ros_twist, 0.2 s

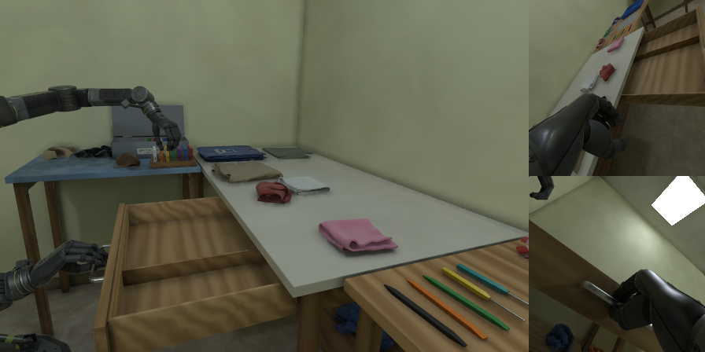R 400 -172 723, 94 -2 -34, 34 -1 94, 1, tips 17 39 123, 21 57 126, 5 51 124, -12 52 121, -27 63 109. L 601 267 928, 5 -7 -100, -63 77 -9, 25, tips 15 -27 124, 21 -67 125, 4 -67 125, -12 -67 122, -28 -69 109. Base. Camera 499 -939 1139, 39 88 -26, 92 -39 4

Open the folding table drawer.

right_twist: {linear: {x: -0.004, y: 0.004, z: 0.008}, angular: {x: 0.00, y: 0.00, z: 0.00}}
right_gripper: {position: 0.033}
right_thumb: {thumb_x: -0.006, thumb_y: -0.096, thumb_z: 0.003}
right_index: {index_x: -0.001, index_y: 0.053, index_z: 0.000}
right_middle: {middle_x: -0.005, middle_y: 0.055, middle_z: 0.005}
right_ring: {ring_x: 0.000, ring_y: 0.060, ring_z: 0.005}
right_little: {little_x: 0.000, little_y: 0.048, little_z: 0.000}
left_twist: {linear: {x: 0.000, y: 0.000, z: 0.000}, angular: {x: 0.00, y: 0.00, z: 0.00}}
left_gripper: {position: 0.025}
left_thumb: {thumb_x: 0.000, thumb_y: 0.000, thumb_z: 0.000}
left_index: {index_x: 0.000, index_y: 0.000, index_z: 0.000}
left_middle: {middle_x: 0.000, middle_y: 0.000, middle_z: 0.000}
left_ring: {ring_x: 0.000, ring_y: 0.000, ring_z: 0.000}
left_little: {little_x: 0.000, little_y: 0.000, little_z: 0.000}
cmd_vel: {linear: {x: 0.000, y: 0.000}, angular: {z: 0.00}}
